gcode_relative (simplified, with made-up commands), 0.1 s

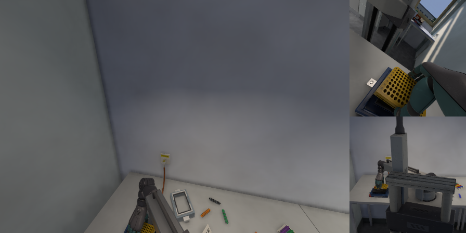R 301 531 96, -1 -2 -100, -99 -14 1, 82, tips 14 1 122, 21 98 121, 4 97 123, -12 97 120, -28 93 102. Base. Camera 37 214 877, 85 41 -34, 43 -90 0

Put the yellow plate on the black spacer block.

G91 G1 X-2.6 Y3.4 Z-6.9 A0.0 B0.3 C1.5 S66.7
